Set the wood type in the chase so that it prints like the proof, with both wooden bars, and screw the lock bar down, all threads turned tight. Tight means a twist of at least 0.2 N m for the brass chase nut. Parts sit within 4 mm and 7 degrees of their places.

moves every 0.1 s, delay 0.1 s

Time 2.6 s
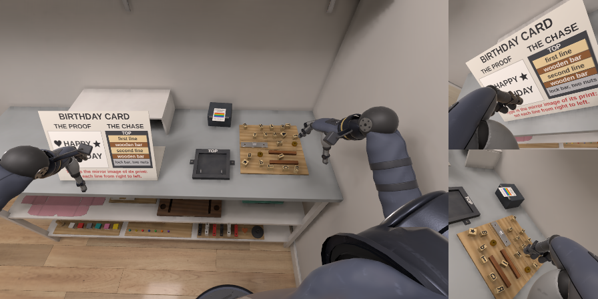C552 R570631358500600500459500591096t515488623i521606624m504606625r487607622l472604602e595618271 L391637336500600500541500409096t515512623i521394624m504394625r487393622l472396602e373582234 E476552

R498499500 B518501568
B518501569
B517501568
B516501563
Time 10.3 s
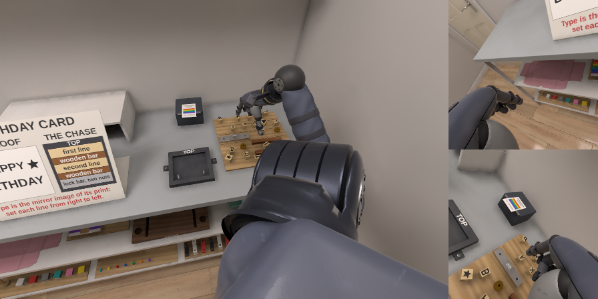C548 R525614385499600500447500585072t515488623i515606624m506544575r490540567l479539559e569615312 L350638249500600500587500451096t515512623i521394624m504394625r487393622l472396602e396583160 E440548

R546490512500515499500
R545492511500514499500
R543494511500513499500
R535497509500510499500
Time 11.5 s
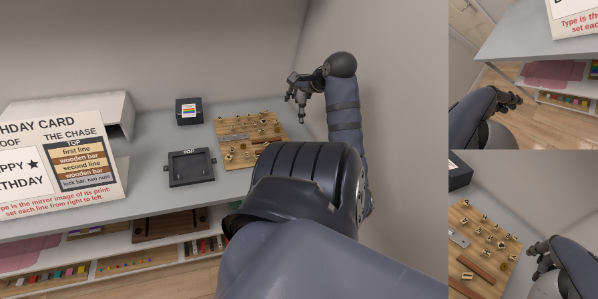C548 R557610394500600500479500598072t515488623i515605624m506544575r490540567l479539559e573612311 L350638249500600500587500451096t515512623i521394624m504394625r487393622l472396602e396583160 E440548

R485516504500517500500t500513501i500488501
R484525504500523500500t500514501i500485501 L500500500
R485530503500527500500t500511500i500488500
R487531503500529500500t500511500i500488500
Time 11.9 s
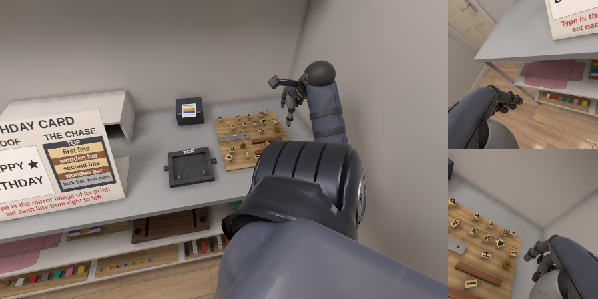C548 R551618396500600500507500600049t515503625i515590625m506544575r490540567l479539559e566617309 L350638249500600500587500451096t515512623i521394624m504394625r487393622l472396602e396583159 E440548

R488532503500530500500t500512500i500488500
R489533503500531500500t500511500i500488500
R490533503500530499500t500510500i500490500
R491533503500529499500t500509500i500495500
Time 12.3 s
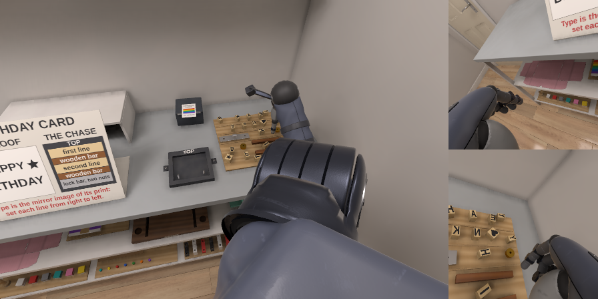C548 R545633397499600500552500586028t515517625i515575626m506544575r490540567l479539559e554624309 L350638249500600500587500451096t515512623i521394624m504394625r487393622l472396602e396583159 E440548

R492530502500524500500t500501499i500495499r500500499
R494524501500518500500t501515496i502481495m500500497r500500498l500501498
R497518500500511500500t500505499i500495499m500500499r500500499l500501500
R499512500500505500500t501517496i501487496m500500498r500501498l500500499
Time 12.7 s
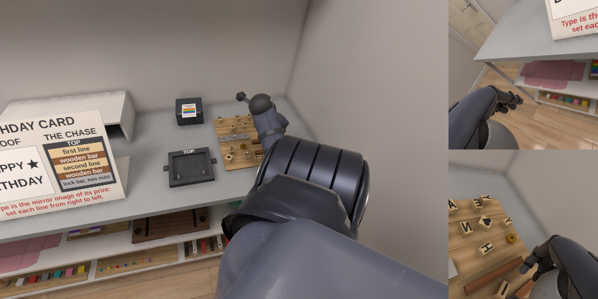C548 R542645398500600500577500564009t516528623i517560623m506544573r490540565l478539558e545627309 L351638249500600500587500451096t515512623i521394624m504394625r487393622l472396602e396583159 E440548

R500506500t499494502i498510503m500500502r500500501l500500501
R500502500
hold
hold
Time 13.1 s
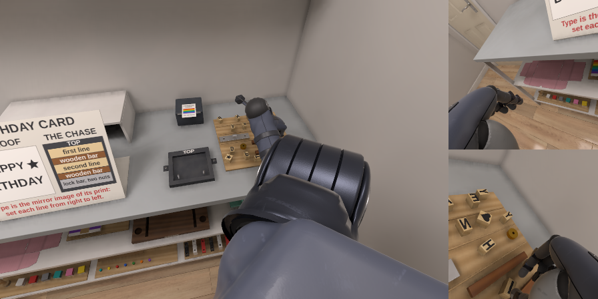C548 R542647398500600500578500562015t515526624i515568626m506544575r490540566l478539559e544627309 L350638249500600500587500451096t515512623i521394624m504394625r487393622l472396602e396583159 E440548

R500507500
R500513500
R500513500
R500511500
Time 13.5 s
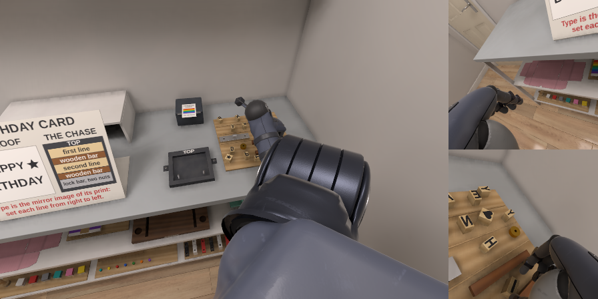C548 R542651398500600500578500562018t515524624i515569626m506544575r490540566l478539559e544628308 L350638249500600500587500451096t515512623i521394624m504394625r487393622l472396602e396583159 E440548

R500509500
R500506500
R500503500
hold
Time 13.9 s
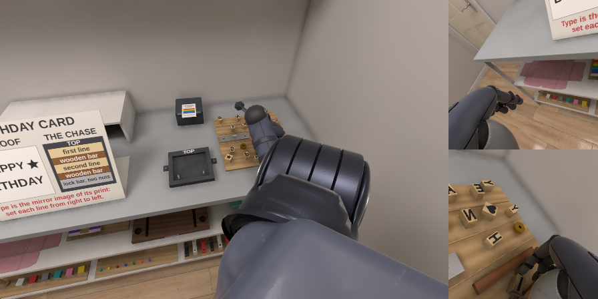C548 R542655398500600500578500562018t515524624i515569626m506544575r490540566l478539559e543628307 L350638249500600500587500451096t515512623i521394624m504394625r487393622l472396602e396583159 E440548

hold
R500500500500501500500t500506500i500494500
hold
Rt501506500i501493500
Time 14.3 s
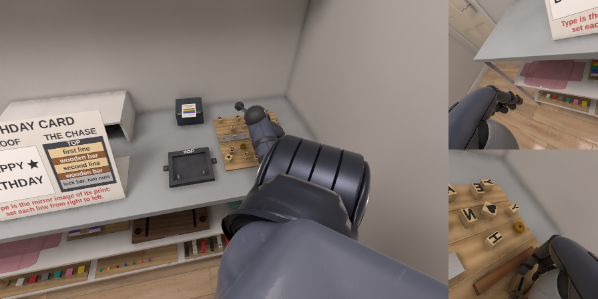C548 R542655398500600500579500561013t515527625i515566626m506544575r490540566l478539559e543628307 L350638249500600500587500451096t515512623i521394624m504394625r487393622l472396602e396583159 E440548

Rt501502499i501496499
Rt501506498i501492497m500500498r500500499l501500499
Rt501511497i502489496m500500497r500500497l501500497
Rt501513497i502488497m500500497
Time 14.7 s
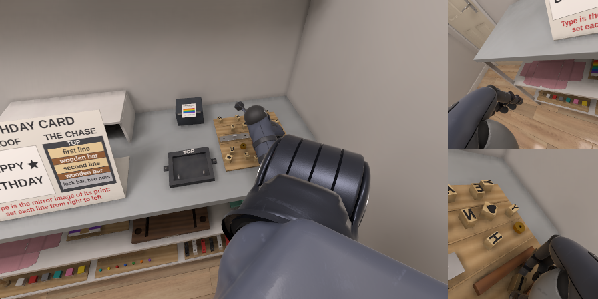C548 R542655398500600500579500561011t515527624i515563625m506544573r490540565l479539558e543628307 L350638249500600500587500451096t515512623i521394624m504394625r487393622l472396602e396583159 E440548

Rm500500497r500500497l501500497
Ri501489497m500500497r500500497
Rm500500497l500500498
Rm500500497r500500497l500500498
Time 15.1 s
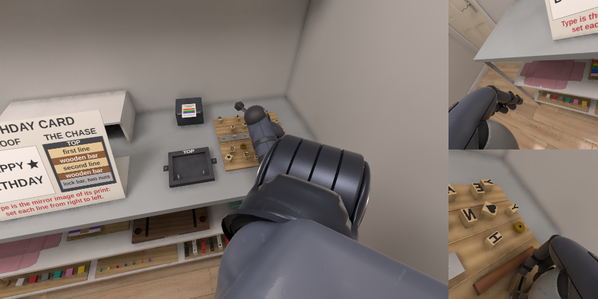C548 R542655398500600500579500561011t515528624i515563626m507544569r491540561l479540555e543628307 L350638249500600500587500451096t515512623i521394624m504394625r487393622l472396602e396583159 E440548

R500498499
R500493499m500500497r499501497l500501498
R499486501500499500500
R492479505500497500500m500500497l500501498e503495511
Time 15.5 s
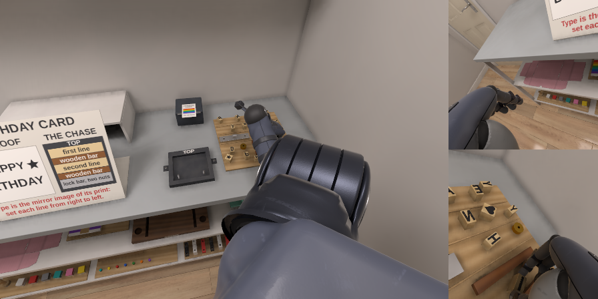C548 R542651398500600500578500562011t515528624i515563626m507544566r490540558l479540552e543628308 L350638249500600500587500451096t515512623i521394624m504394625r487393622l472396602e396583159 E440548

R483476510500493500500
R471481516500487500500m500501498r500501499l500501499
R461487522500482500500
R456492525500479500500
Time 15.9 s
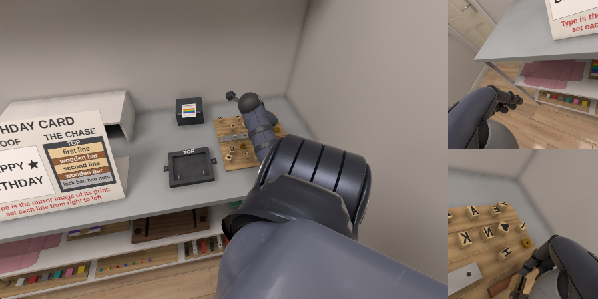C548 R529643405500600500566500575011t515528624i515563626m507545563r490541557l478541551e542625316 L350638249500600500587500451096t515512623i521394624m504394625r487393622l472396602e396583160 E440548

R455496526500478500500m500500499r500502499
R455501526500477500500
R455505525500477501500e491490520
R457510524501480501500e490491518
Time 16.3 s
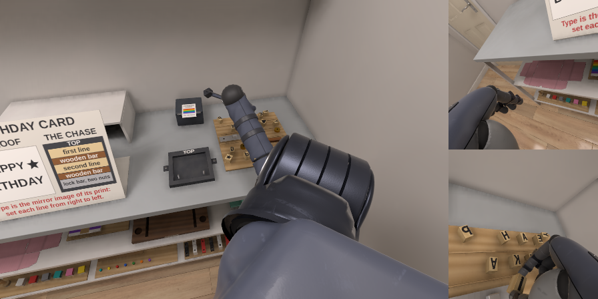C548 R509643416501600499536501593011t515528624i515563626m507545562r490543556l478542551e537621326 L350638249500600500587500451096t515512623i521394624m504394625r487393622l472396602e396583159 E440548

R462514521501484501500
R476519513500490501500
R490522506501495501500
R497519501
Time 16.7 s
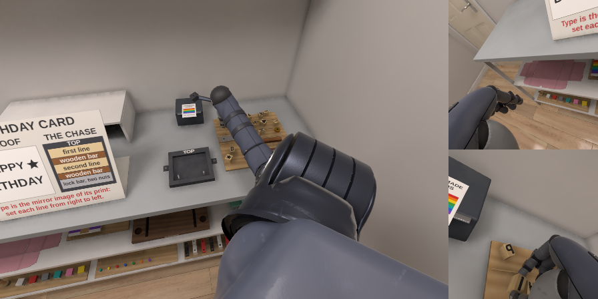C548 R498651422500600500520500598011t515528624i515563626m507545562r490543556l478542551e533619329 L351638249500600500587500451096t515512623i521394624m504394625r487393622l472396602e397583159 E440548

R500513499
R501507499
hold
R500500500
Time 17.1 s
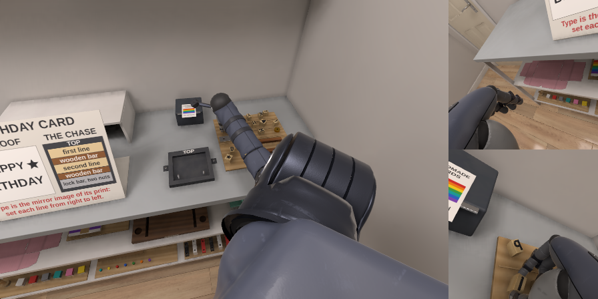C548 R498655422500600500520500598011t515528624i515563626m507545562r490543556l478542551e533620328 L350638249500600500587500451096t515512623i521394624m504394625r487393622l472396602e396583159 E440548

hold
Rt500510498i501492498
Rt500503499i500497499
Rt500499500i500501500
Rt500498500i500502500
Rt500497500i500503500
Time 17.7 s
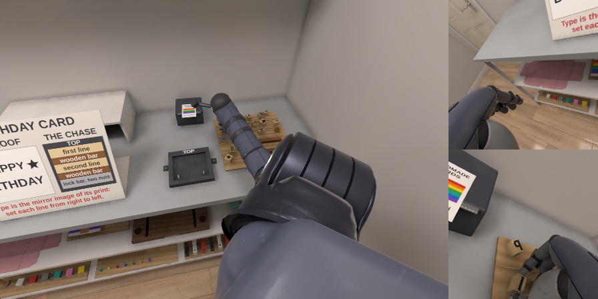C548 R498655422500600500520500598014t515527624i515565626m507545562r490543556l478542551e532620328 L350638249500600500587500451096t515512623i521394624m504394625r487393622l472396602e396583159 E440548

Rt500496500i500504500
Ri500504500m500499502r500499501l500499501
Rt500499500m500499506r500499502l500500503
Rr500498506l500499503
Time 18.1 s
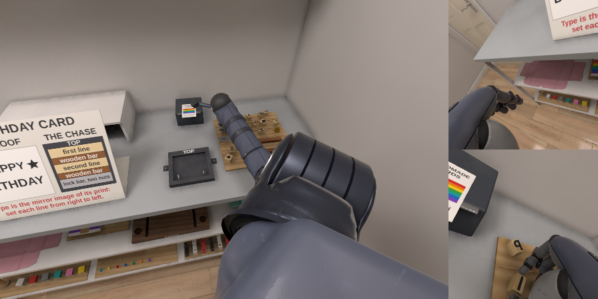C548 R498655422500600500520500598019t515523624i515569626m507545564r490542557l478541552e532620328 L350638249500600500587500451096t515512623i521394624m504394625r487393622l472396602e396583159 E440548

Rt500501500m499500506r500499504l501498506
Rm499500506
Rr500498503l500500503
Rm500500503l500500502
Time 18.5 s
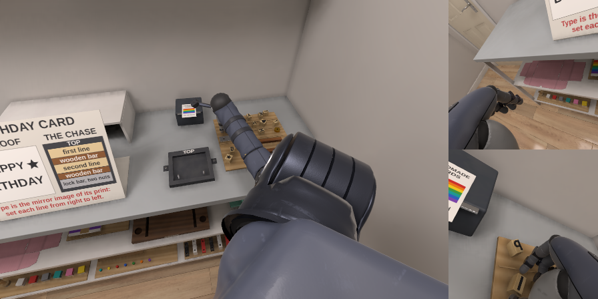C548 R498655422500600500520500598019t515524624i515571626m506544572r490541561l479539558e532620328 L350638249500600500587500451096t515512623i521394624m504394625r487393622l472396602e396583159 E440548

R500499500t500505500i500494500m500500502r500500504
R500493500t500504499i500495499m500500501
R502486499t501509498i501491498m500500498r500501499l501500499
R513484495500498500500t500501500i500498500m500500501r500500501l501500500
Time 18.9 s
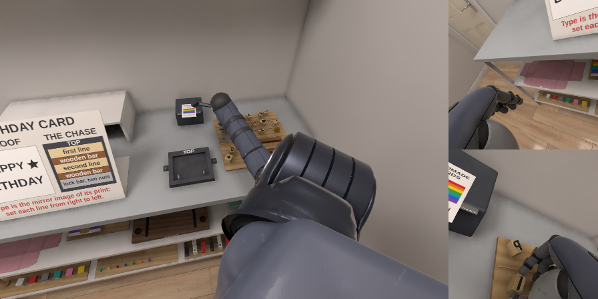C548 R498653422500600500520500598013t515527624i515567626m506544574r490540565l478539559e532620328 L350638249500600500587500451096t515512623i521394624m504394625r487393622l472396602e396583159 E440548

R526485490500495500500t500503500i500496500m500500499r499500500
R538488486500492500500t499499501i499501501m500500501r500500501l500500501
R547492483499489500500t500502500i500497499
R550495482499487500500t500499500i500502500m500500501
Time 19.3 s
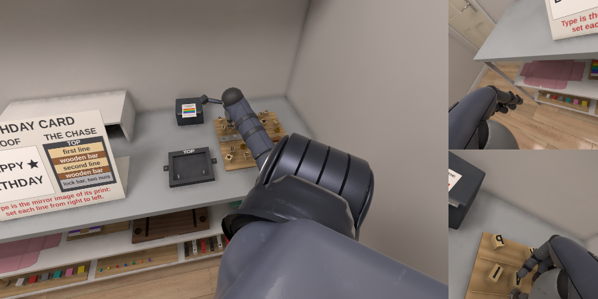C548 R511647417500600500511500599008t515530624i515563625m506543573r490540565l479539559e547620322 L351638249500600500587500451096t515512623i521394624m504394625r487393622l472396602e396583159 E440548

R549496482500487500500t500499500
R547499482500488500500
R544500483500489500500
R536500486500492500500
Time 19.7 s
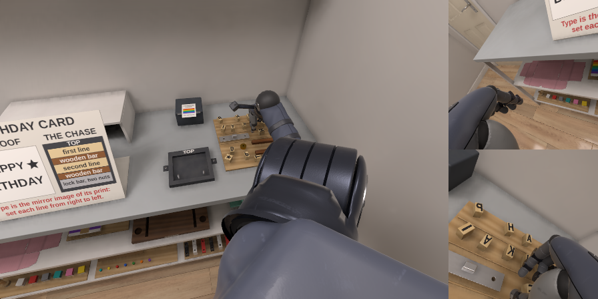C548 R530646410500600500493500600009t515530624i516564625m506544574r490540566l479539559e560619314 L350638249500600500587500451096t515512623i521394624m504394625r487393622l472396602e396583159 E440548

R527502490500495500500e518493486
R516504494500497500500
R509506497
hold
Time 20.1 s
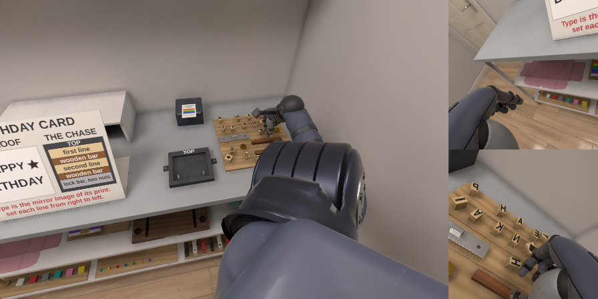C548 R543647406500600501484499599009t515530624i516564625m506544574r490540566l479539559e569616307 L350638249500600500587500451096t515512623i521394624m504394625r487393622l472396602e396583160 E440548

hold
R500500500
hold
R500502500
R500509500
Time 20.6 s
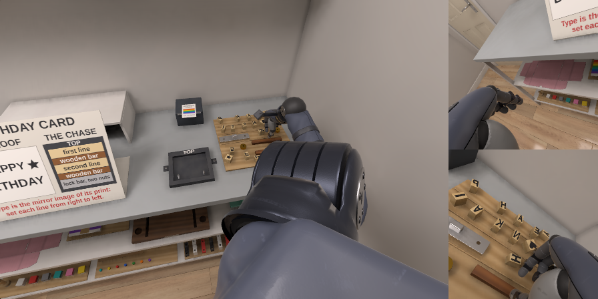C548 R544648406500600500484500599009t515530624i516564625m506544574r490540566l479539559e569617306 L350638249500600500587500451096t515512623i521394624m504394625r487393622l472396602e396583160 E440548

R499517499
R499518499
R500516500
R500512500
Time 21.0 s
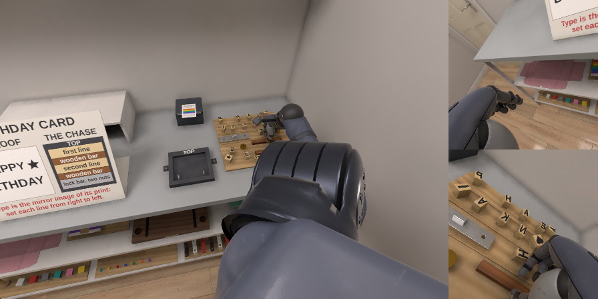C548 R543654405500600500484500599009t515530624i516564625m506544574r490540566l479539559e568618305 L350638249500600500587500451096t515512623i521394624m504394625r487393622l472396602e396583159 E440548

R500508500
R500504500
hold
Ri499501500
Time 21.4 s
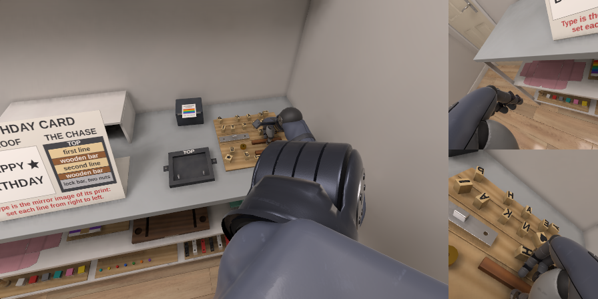C548 R544657406500600501484499599009t515530624i515563625m506544574r490540566l479539559e567619305 L350638249500600500587500451096t515512623i521394624m504394625r487393622l472396602e396583160 E440548

hold
Rt500503500i500498500
Rt500504501i500498501
Rt500504500i500497500
Rt500505500i500496500
Rt500506500i501494500
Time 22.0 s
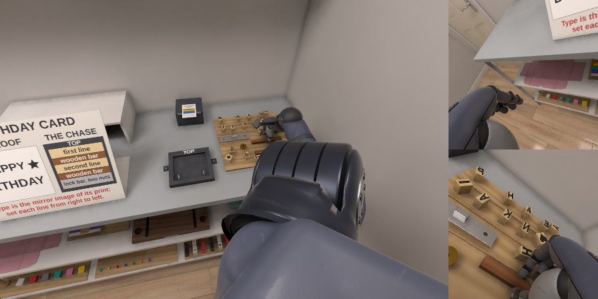C548 R543657406500600501484499599005t515533625i515562626m506544574r490540566l479539559e567619305 L350638249500600500587500451096t515512623i521394624m504394625r487393622l472396602e396583160 E440548

Rt500503499i500497499
Rt501506497i501493497m500500498r500500499l500500499
Rt501510496i502489496m500500497r500500497l500500497
Rt501511496i502488496m500500497l501500497
